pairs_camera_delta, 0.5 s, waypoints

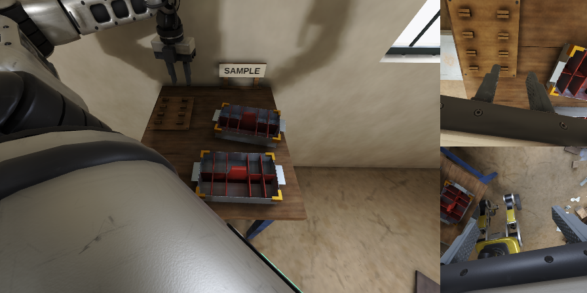R 354 -2 9, 0 59 81, 74 54 -40, 110. L -130 -225 543, 1 58 81, 98 16 -13, 40. Base. Head 42 54. Camera 465, 0 -59 -81

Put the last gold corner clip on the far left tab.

R: position x=+0 y=+0 z=+0 | L: position x=-23 y=-8 z=-9 rotation rx=-0.5 ry=-0.3 rz=+0.3 | base forward=+0 left=+0 turn_left=+0.0
